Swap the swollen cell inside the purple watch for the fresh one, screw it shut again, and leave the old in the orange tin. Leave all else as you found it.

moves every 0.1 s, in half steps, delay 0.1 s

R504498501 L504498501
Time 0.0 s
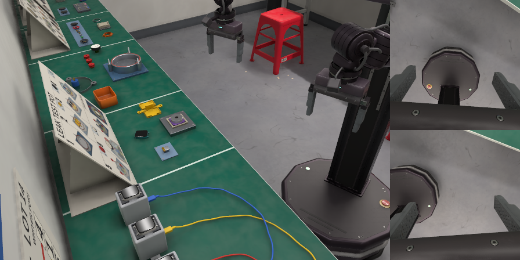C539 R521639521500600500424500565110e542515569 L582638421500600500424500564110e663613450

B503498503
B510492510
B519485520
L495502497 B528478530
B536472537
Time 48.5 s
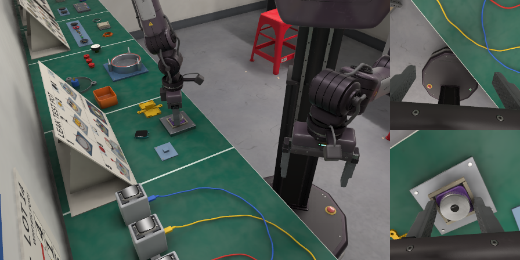C539 R477676483500600500516500401054e456533493 L556638373500600500404500528110e619613432

R502498500500392502500
R502500502500392500500
R502500500500392500500
R502498500500392500500
R502496500500392500500
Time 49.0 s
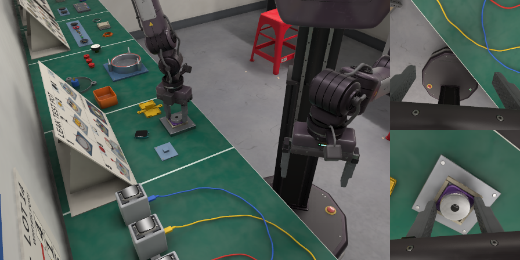C539 R477676483500600500593500464054e456534492 L556638373500600500404500528110e619613432

R502498502500392500500
R502498500500392500500
R502498500500392500500
R504498501500390500500
R504500501500398500500
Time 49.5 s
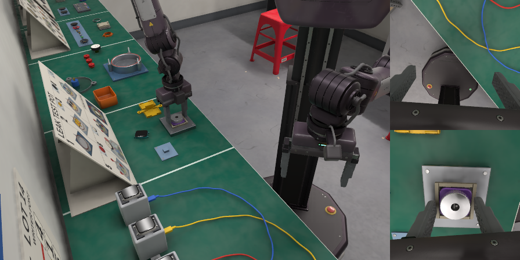C539 R477676483500600500578500563054e456533490 L556638373500600500404500528110e619613432

R502498502500438500500
R502498502500480500500
hold
hold
R502498500500500500479
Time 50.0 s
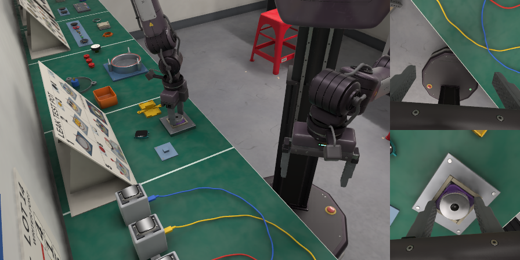C539 R477676483500600500539500592054e455533489 L556638373500600500404500528110e619613432

hold
hold
hold
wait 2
R502498502500508500500
R502500502500548500500
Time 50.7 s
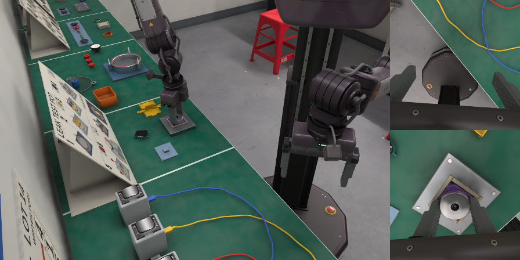C539 R477676483500600500539500592042e455533489 L556638373500600500404500528110e619613432

R502500502500588500500
R502500502500604500500
R502500502500608502500
R502500502500610502500
R502500502500608500500
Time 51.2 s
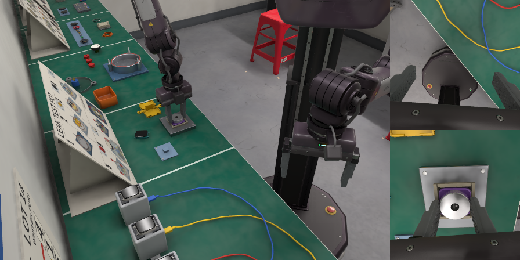C539 R477676483500600500592500539041e456533491 L556638373500600500404500528110e619613432

R503500503500608500500
R503500503500608500500
R503500503500608500500
R503500503500608500500
R503500503500610500500
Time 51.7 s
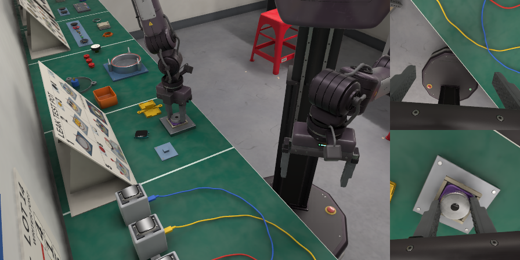C539 R476676483500600500580500440041e456533493 L556638373500600500404500528110e619613432

R503500503500608500500
R504500501500608500500
R504500501502608500500
R504500501500608500500
R504500501500610500500
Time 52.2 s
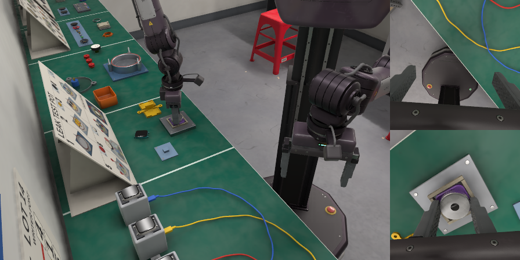C539 R476676483500600500489500401041e456534494 L556638373500600500404500528110e619613432

R504500501500610500500
R504500501500608500500
R504500501500608500500
R504500501500608500500
R504500501500608500500
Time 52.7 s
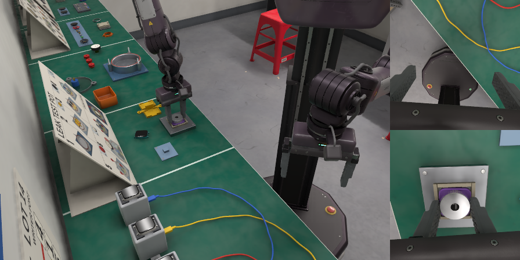C539 R476676483500600501408500461041e457534496 L556638373500600500404500528110e619613432

R504500501498608500500
R504500501498608500500
R502500498500610498500
R502500500500608498500
R502500500500608500500
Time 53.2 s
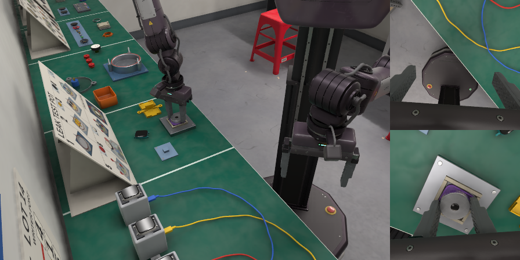C539 R477676483500600500420500560041e457534496 L556638373500600500404500528110e619613432

R502500500500610502500
R502500500500602500512
R502500500498562500500
hold
R502500500500502500500
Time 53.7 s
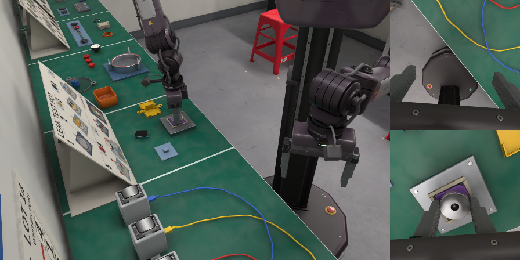C539 R477676483500600500496500600041e457534497 L556638373500600500404500528110e619613432

hold
hold
R502498500500494500500
R502498500500462500500
R502498502500428500500
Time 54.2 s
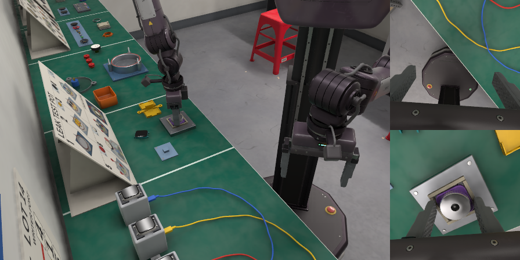C539 R477676483501600500496500600053e457534497 L556638373500600500404500528110e619613432

R502498502500416502500
R502498502500414502500
R502498500500412500500
R502498500500412500500
R502500500500414500500
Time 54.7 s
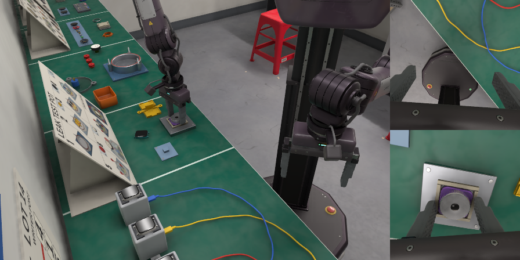C539 R477676483500600500427500569053e457534497 L556638373500600500404500528110e619613432

R503500503500414500500
R502498502500414500500
R502498500500420500500
R502498500500450500500
hold
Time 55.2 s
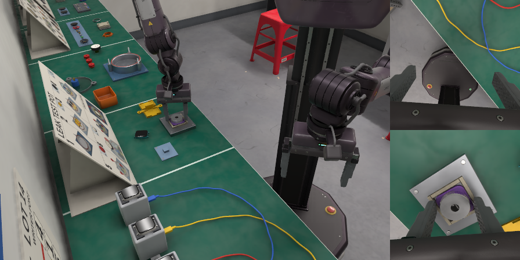C539 R477676483500600500400500494053e457534496 L556638373500600500404500528110e619613432

R502498500500498500500
R503498503500500500479
hold
hold
R502500500
hold
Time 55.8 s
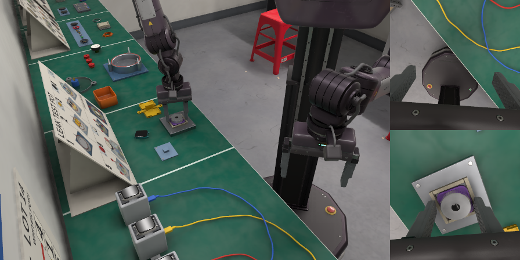C539 R477676483501600501401501486051e457534496 L556638373500600500404500528110e619613432

hold
R502500500500506500500
R502500500500538500500
R502500500500570500500
R502500500500584502500
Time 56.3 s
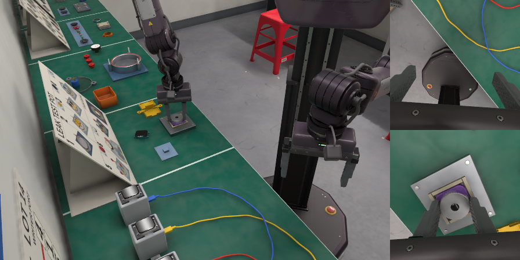C539 R477676483501600501400501499042e457534496 L556638373500600500404500528110e619613432

R502500500500586502500
R502500500500588500500
R502500500498588500500
R502500500498588500500
R502500500500588500500
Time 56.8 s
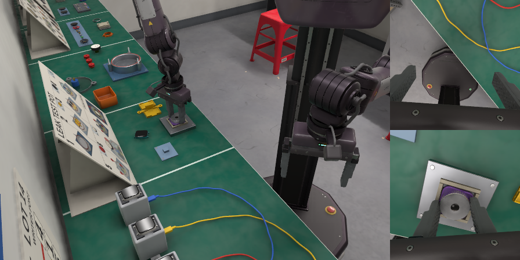C539 R477676483500600500431500572042e457534497 L556638373500600500404500528110e619613432

R502500500500590500500
R504500501500584500500
R504498501500552500500
hold
hold
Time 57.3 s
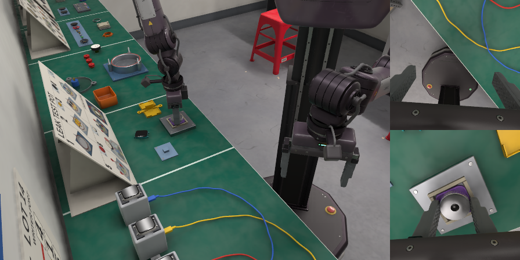C539 R477676483501600500495500600042e457534497 L556638373500600500404500528110e619613432

hold
R502498500500502500523
hold
hold
hold
hold
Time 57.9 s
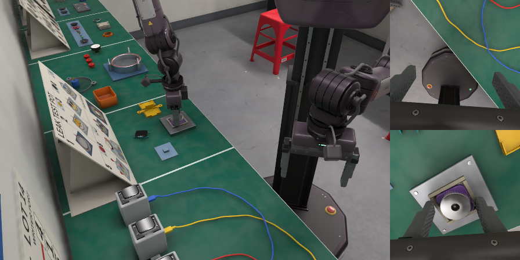C539 R477676483501600500497500600065e457534497 L556638373500600500404500528110e619613432

R502500502
R502490502
R502474502e499472485
R503454507e503452480
R507436516
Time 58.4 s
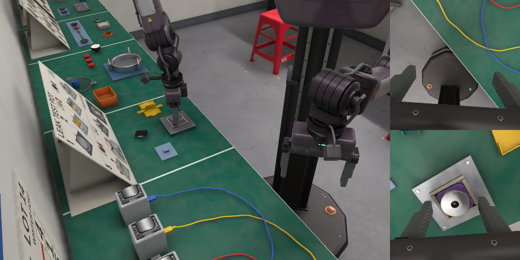C539 R477672483501600500497500600065e457531496 L556638373500600500404500528110e619613432

R508432535
R511440560
R512450573
R512458573
R511470560
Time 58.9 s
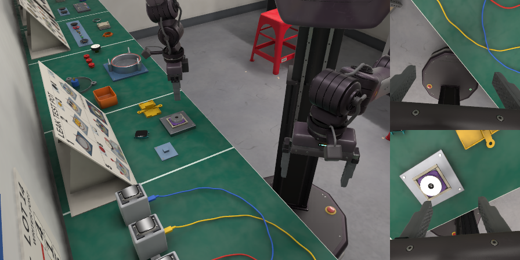C539 R479656497501600500497500600065e460514490 L556638373500600500404500528110e619613432

R510480539
R505488524
hold
hold
hold
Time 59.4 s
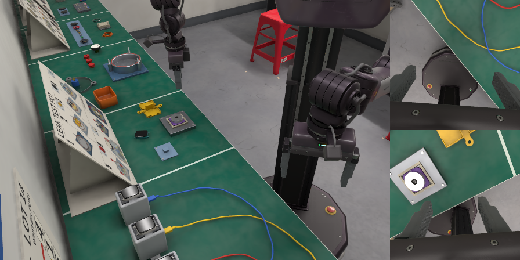C539 R480652504501600500497500600065e461511488 L556638373500600500404500528110e619613432

hold
hold
hold
hold
hold
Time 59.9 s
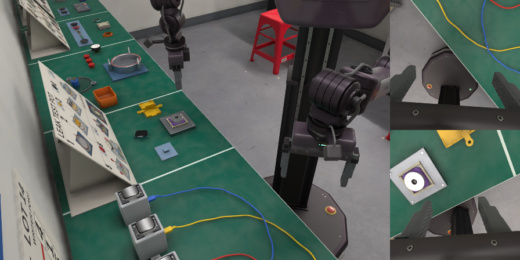C539 R480652504501600500497500600065e461511489 L556638373500600500404500528110e619613432

hold
hold
hold
hold
hold
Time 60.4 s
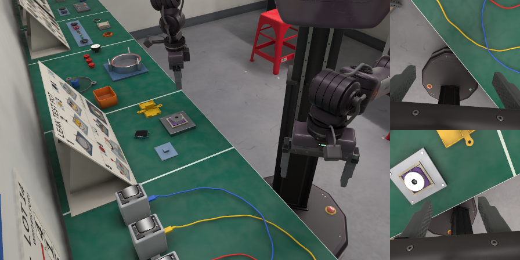C539 R480652504501600500497500600065e461511489 L556638373500600500404500528110e619613432

done
